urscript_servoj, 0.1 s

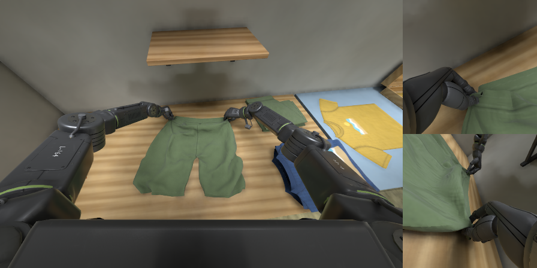R joints 57 23 -71 37 121 -42 -93, 657 -156 23, 26 13 -96, 33 92 21, 0, tips 16 37 104, 19 49 106, 2 42 107, -10 38 102, -24 40 92. L joints 71 27 -108 48 101 -19 28, 675 179 27, -3 -38 -92, -100 -4 5, 0, tips 15 -32 105, 18 -42 106, 3 -39 104, -10 -38 102, -23 -40 91. Torso joints 784. Base. Head 0 55. Camera 128 0 643, 57 0 -82, 0 -100 0
servoj([0.9896, 0.4072, -1.2403, 0.6520, 2.1202, -0.7347, -1.6196]) # right
rq_move(255) # right
set_thumb([0.016, 0.037, 0.104]) # right
set_index([0.019, 0.049, 0.106]) # right
set_middle([0.002, 0.042, 0.107]) # right
set_ring([-0.010, 0.038, 0.102]) # right
set_little([-0.024, 0.040, 0.092]) # right
servoj([1.2332, 0.4692, -1.8802, 0.8406, 1.7610, -0.3323, 0.4845]) # left
rq_move(255) # left
set_thumb([0.015, -0.032, 0.105]) # left
set_index([0.018, -0.042, 0.106]) # left
set_middle([0.003, -0.039, 0.104]) # left
set_ring([-0.010, -0.038, 0.102]) # left
set_little([-0.023, -0.040, 0.091]) # left
set_torso([0.784])
set_base([0.000, 0.000, 0.0000])
set_head([0.0012, 0.9615])

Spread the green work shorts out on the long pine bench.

servoj([0.9880, 0.4025, -1.2393, 0.6405, 2.1159, -0.7278, -1.6233]) # right
set_thumb([0.016, 0.063, 0.091]) # right
set_index([0.017, 0.033, 0.100]) # right
set_middle([0.004, 0.031, 0.101]) # right
set_ring([-0.010, 0.039, 0.102]) # right
set_little([-0.023, 0.040, 0.092]) # right
servoj([1.2222, 0.4620, -1.8699, 0.8197, 1.7684, -0.3334, 0.4634]) # left
set_thumb([0.016, -0.060, 0.091]) # left
set_index([0.016, -0.024, 0.097]) # left
set_middle([0.004, -0.034, 0.101]) # left
set_ring([-0.011, -0.039, 0.102]) # left
set_base([0.000, 0.000, -0.0001])
